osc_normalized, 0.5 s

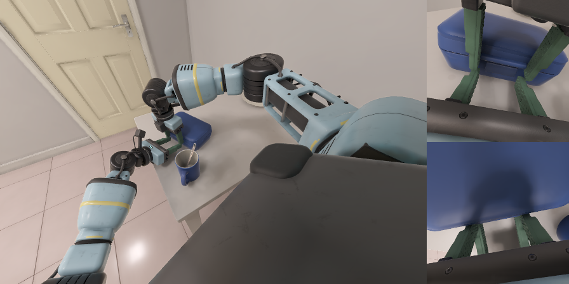R 604 -242 50, 1 -7 -100, -99 -16 0, 67. L 605 -232 26, 13 -94 -33, -99 -14 1, 57. Camera 194 -57 479, 47 -49 -74, -72 -70 0

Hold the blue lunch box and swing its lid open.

[0.000, -0.001, 0.000, 0.000, 0.000, 0.000, -0.03, 0.004, -0.055, 0.000, 0.000, 0.000, 0.000, -0.04]
